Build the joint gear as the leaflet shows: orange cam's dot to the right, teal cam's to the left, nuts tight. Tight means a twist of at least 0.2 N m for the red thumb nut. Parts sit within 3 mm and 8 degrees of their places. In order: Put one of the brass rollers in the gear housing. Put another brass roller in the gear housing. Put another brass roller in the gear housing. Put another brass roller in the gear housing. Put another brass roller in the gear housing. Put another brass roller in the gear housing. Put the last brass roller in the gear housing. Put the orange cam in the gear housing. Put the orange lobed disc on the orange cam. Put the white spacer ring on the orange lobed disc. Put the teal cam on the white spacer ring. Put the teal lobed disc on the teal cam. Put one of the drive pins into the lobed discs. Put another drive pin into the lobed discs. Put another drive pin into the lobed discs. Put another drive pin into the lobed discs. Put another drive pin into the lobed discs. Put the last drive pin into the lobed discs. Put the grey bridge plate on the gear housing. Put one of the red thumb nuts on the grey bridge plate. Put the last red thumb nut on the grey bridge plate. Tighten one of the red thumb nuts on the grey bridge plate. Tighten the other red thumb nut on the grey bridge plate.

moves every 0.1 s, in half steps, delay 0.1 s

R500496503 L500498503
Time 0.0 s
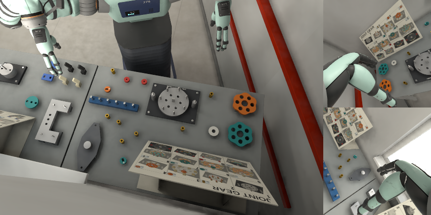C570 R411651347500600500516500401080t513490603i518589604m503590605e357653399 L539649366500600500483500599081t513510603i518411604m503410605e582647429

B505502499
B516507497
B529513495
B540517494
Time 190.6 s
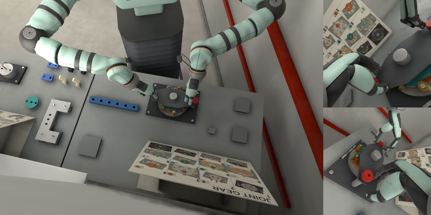C570 R481711341501600500593500462030t513518604i520560605m505561605e389649367 L522711337501600500521500598030t513482604i520440605m505439605e591652397

R518500520i500501500 L527500489
R505498532 L530496501
R510498535t504503500 L531496497t494499500
R524496525t507504500 L530498486t491496500
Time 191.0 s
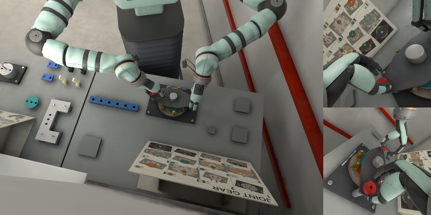C570 R486711344500600500593500462033t507514604i520560605m505560605e394650365 L526711333500600500521500598035t520487605i520440605m505440605e591652397

R526498519t508506500 L527498483t490492499
R489500530t506509500 L536498519t491488499
R449500543t503508499 L538500557t496488498e541484544
R458496525t499501500 L510496544t502497500
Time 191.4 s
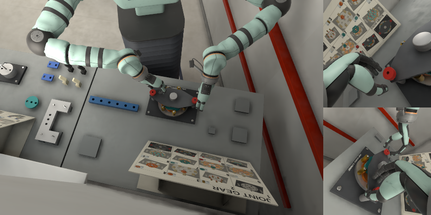C570 R486712350500600500593500462029t515519605i520561605m505560605e394651365 L534712335500600500521500598029t509482604i520440605m505440605e595651401

R486494491t497498500 L476494514t504501500
R487498459m500499500e505484497 L451496503t504503501
R474498437m500498500e497482500 L431498511
R464498452m499495499 L440498523
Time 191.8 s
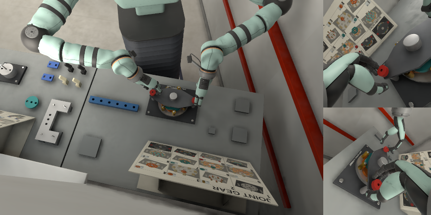C570 R482711346500600500593500463032t513519604i520562605m506564606e390649367 L529711338500600499520500598033t512481604i519433606m505438606e596650402

R468498479 L461498525i501506499
R518496491i499496500 L481496485i500502500m500507499
R566496492i500498500 L497496443m500504499
R551498504 L516498456i500499501m500501500
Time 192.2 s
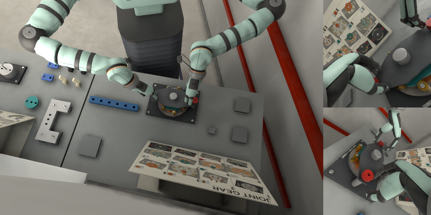C570 R481711341501600500593500462029t513518604i520561605m505560605e390648367 L521711337501600500521500598030t513482605i520440605m505440605e591652397

R516498518 L529500490i500499500m500499500
R505498532 L530498501m500499500
R512498536t504502500i500501500 L531496497t494499499
R524498528t507503500 L530496486t491497499
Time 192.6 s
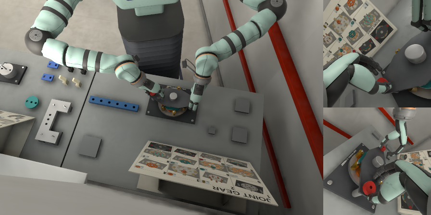C570 R486712344500600500593500462033t507514604i520560605m505560605e394649365 L526711333500600500521500598034t520486605i520439605m505439605e591651397

R526498519t508506500 L528498482t490493499
R489498530t506509499 L536500519t490488498
R449500543t503508499 L538500557t495487498
R458498525t499501500 L510496544t501497500
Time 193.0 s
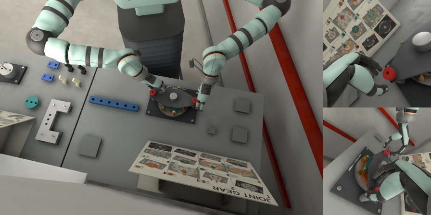C570 R486712350500600500593500462029t515519604i520561605m505560605e394649365 L534712335500600500521500598030t509482604i520439605m505439605e595651401

R485496493 L477494512t504501501
R486498457t497498500m500499500 L451496503t504503501
R475498436 L431498511i501501500
R464498452t499499500m499494499 L440498523
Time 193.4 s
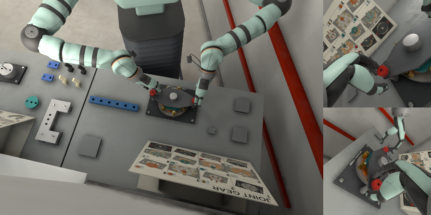C570 R482712346500600500593500463032t513519604i520562605m506565606e390649367 L529712338500600500520500598034t512481604i519433606m505438605e596651402

R470496480i499496500m500497500 L461496525i500506499
R519494492i499496500m500499500 L481494485i500502500m500508499e483498483
R563496492m500501500 L500496443e472498474
R544498513m500501500 L525500466i500499500m500501500e495498496
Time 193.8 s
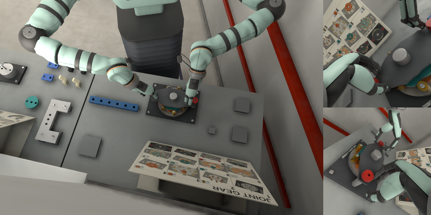C570 R481711341500600500593500462029t513518604i520560605m505560605e390648367 L522711337501600500521500598030t513482604i520440605m505440605e591652397

R502500535i500501500 L541500507m500499500e523496522
R489498532 L527496517e522496521
Lt497499500e506498505
Lt499499500
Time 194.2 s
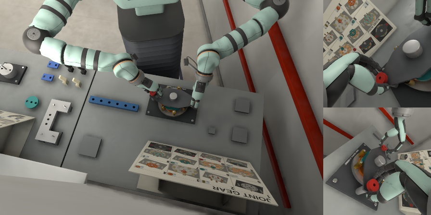C570 R484712345500600500592500462030t512518604i520561605m505561605e392648366 L528712336500600500521500598031t513483604i520439605m505440605e593651399

hold
L502498501
hold
R506496505 L503498497
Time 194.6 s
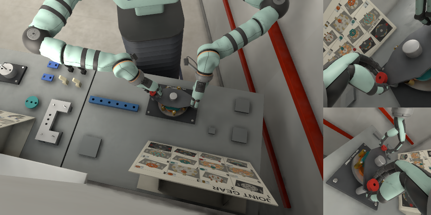C570 R484712345500600500593500462030t512518604i520561605m505561605e392648366 L528712336500600500521500598030t513482605i520439605m505440605e593651399

R519496508 L507498482
R529496509 L509496474
R531498507 L510496472
R506498518t501506500 L520498498t500493499
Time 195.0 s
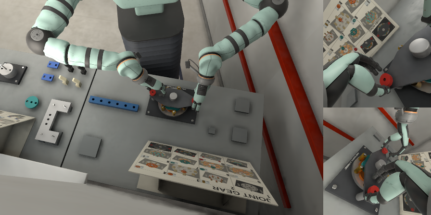C570 R488712347500600500593500462036t512512605i520561605m505561605e395649365 L529712332500600500521500598037t512489605i520439605m505440605e593651398

R459498541t500509500 L534498546t501491499
R447498539 L526496560
R477496509t500501500 L496494527t500499500
R492498472t500499500 L466496503t500501500
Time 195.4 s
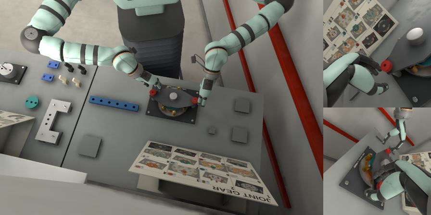C570 R482712352500600500593499462029t513520605i520561605m506562606e389649367 L534712339500600499521500598029t512481604i520439605m505440605e598650404

R483500442 L439498504
R469500441m499496499 L431500518i501503500
R461498468i500498500m499495499 L449498528i501509500
R490494490m500499500 L471494507m501507499
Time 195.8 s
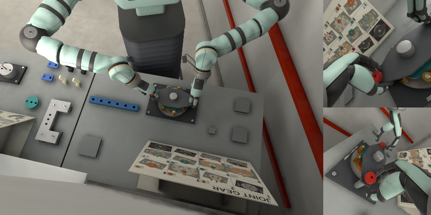C570 R479712342500600501593500462031t513519605i520563606m506561605e389648368 L525712339500600500521500598034t512482604i520438605m505433606e593652399

R548494493 L489494460i501501500m501508499
R563496495e560502474 L507496444i500499500m500502500
R534498510 L523500475
R508498525 L530498499m500499500
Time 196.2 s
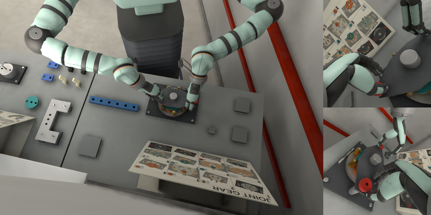C570 R485712341500600500593500462031t512517605i520560606m506560605e395648365 L523712333500600500521500598030t514482604i520440606m505440605e589653396

R508498535 L531496500
R517498532 L530498491t492500501
R531498523t507504500 L531498481t488499501
R512498526t507507499 L538500501t485497500
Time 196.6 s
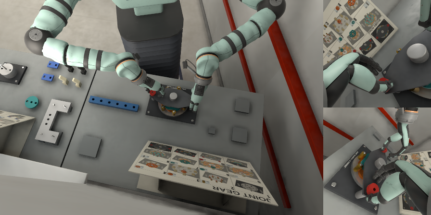C570 R487712346500600500593500462035t509512605i520560606m506560605e395648365 L527711332500600500521500598033t526485605i520440606m506440605e592652398

R469498541t506509499 L554500544t480494499e539484540
R455498536t501504500 L539498553t481490498
R476498507t498500500 L498496524t497497499
R489498473 L463496504t503500500
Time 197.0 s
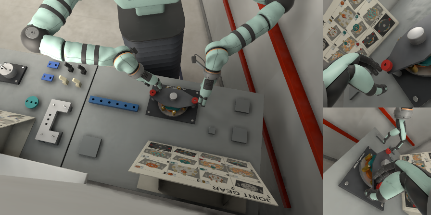C570 R483712352500600500593500462028t515520604i520560606m506561605e390648367 L535712338500600500521500598029t507481604i520439606m506440605e598650404

R479498444t498498500 L437498508t505501501
R469498443t499499500 L432498519
R461498468 L450496529i502508499
R490496490 L472494508t501500500
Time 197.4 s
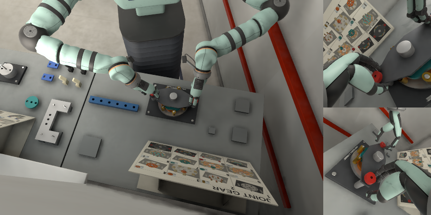C570 R479712342500600500593500462031t513518604i520563606m506561606e389646367 L525712339500600500521500598034t512482605i520438606m505433607e593652399

R548494493i500498499 L490494458i500501500m500507498
R565496497 L512498448m500502499
R532500511 L536500488i500499500
R508498525i500501500 L536498516
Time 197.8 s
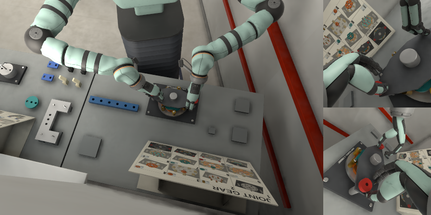C570 R486712341500600500593500462031t511517604i520560605m506561605e395647365 L524712334500600500521500598030t514482605i520440605m506440605e590653396

R508496535 L517496517
R516498534t506502501 Lt497499500
R525498523t509506500 Lt499499500
R507498526t510510500
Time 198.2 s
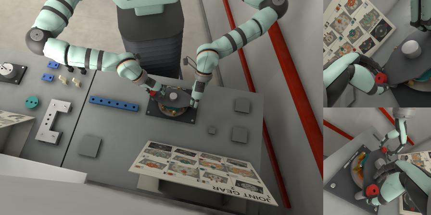C570 R487712346500600500593500462038t508510605i520561605m506561605e395648365 L527712336500600500521500598030t513482605i520439605m506440605e593652399

R464498543t507513499
R451498537t502506499
R475498505t498500500
R490498471t497498500
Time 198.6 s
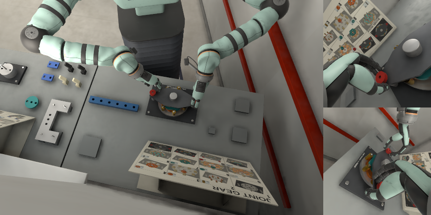C570 R482712352500600500593500462028t516521604i520561605m506562606e390648367 L528712336500600500521500598030t513482605i520439605m506440605e593652399

R483498445
R473498442t498498500
R465498464i499497500m498493498 L498498499
R491498482i499494500m499498499
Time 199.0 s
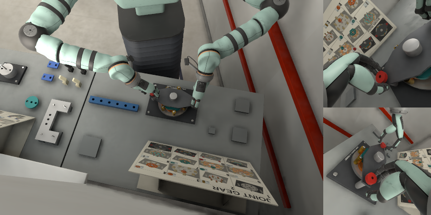C570 R479712342500600500593500462032t513518604i521565606m506561606e389647367 L528712336500600500521500598030t513482605i520439605m506440605e593652399

R544496487i499494500
R556496505i500498500
R519496531i500501500
R491496536i500501500
